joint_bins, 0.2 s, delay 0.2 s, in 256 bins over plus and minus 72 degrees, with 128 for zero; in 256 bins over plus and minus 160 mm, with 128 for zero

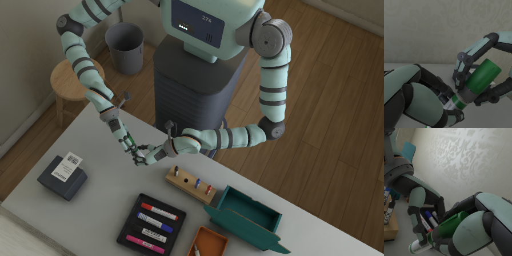R joints 47 46 -59 103 70 -28 29, 470 -18 171, -1 51 -86, 71 61 36, 17, tips 12 24 104, 19 54 105, 3 54 104. L joints 29 33 -45 102 42 -34 86, 474 1 143, -1 -84 -54, -100 1 0, 16, tips 12 -24 105, 17 -52 106, 3 -53 105. Torso joints 302. Base. Camera 803 296 1181, -44 -15 -89, -48 87 9

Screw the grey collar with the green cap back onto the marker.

124 116 135 132 121 90 172 9 129 128 128 127 128 128 128 128 128 128 128 128 128 128 128 128 3 128 128 128 128 128 128 128 128 128 128 128 128 128
